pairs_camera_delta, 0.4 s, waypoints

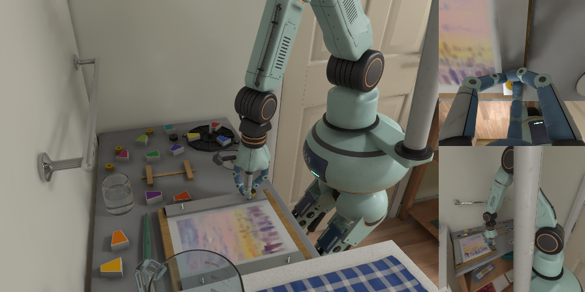R 82 120 894, -1 86 51, 25 -49 83, 13, tips 0 -17 144, 14 -9 140, 8 7 134. Base. Camera 1425, 0 -86 -51

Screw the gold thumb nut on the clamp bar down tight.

position x=+3 y=+0 z=+2 rotation rx=+0.5 ry=-29.2 rz=-17.4 grip=+35 thumb thumb_x=+0 thumb_y=-8 thumb_z=+2 index index_x=+12 index_y=+26 index_z=+7 middle middle_x=-42 middle_y=+14 middle_z=+14 | base forward=+0 left=+0 turn_left=+0.0
